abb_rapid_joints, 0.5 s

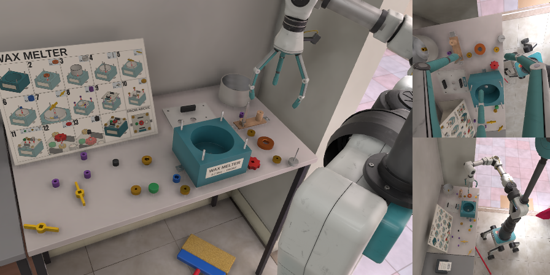R joints 98 90 -83 108 -87 102 77, 391 -452 209, -1 0 -100, -52 86 0, 126, tips 0 -69 200, 61 35 200, -61 35 200. Torso joints 317. Base. Camera 0 390 753, 45 -63 -64, -74 -66 13
MoveAbsJ [98.2,89.9,-82.7,108.0,-86.7,101.7,77.3], vmax, fine, tool0;
g_MoveTo 126.3;
Set_thumb [0.0,-68.8,199.8];
Set_index [60.7,34.8,199.8];
Set_middle [-60.7,34.8,199.8];
Set_torso [316.6];
Set_base [0.0,0.0,0.0];

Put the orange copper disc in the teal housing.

MoveAbsJ [90.6,93.6,-87.7,108.1,-90.3,89.3,69.4], vmax, fine, tool0;
g_MoveTo 83.8;
Set_thumb [0.0,-46.1,199.8];
Set_index [41.0,23.4,199.8];
Set_middle [-41.0,23.4,199.8];
